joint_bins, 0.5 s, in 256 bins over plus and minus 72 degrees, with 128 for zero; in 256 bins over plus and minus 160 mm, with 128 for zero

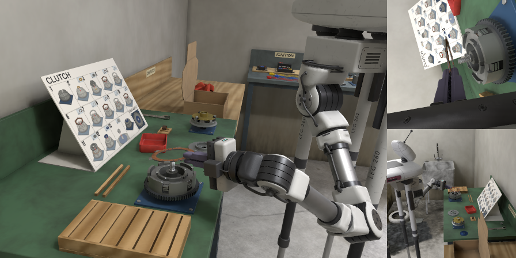R joints -90 41 66 118 69 73 137, 679 69 91, 46 -87 -18, -8 16 -98, 2. Torso joints 601. Base. Camera 954 712 424, -37 -86 -35, -92 38 6

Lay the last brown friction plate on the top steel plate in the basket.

127 126 129 127 129 129 130 0 128 128 128 128
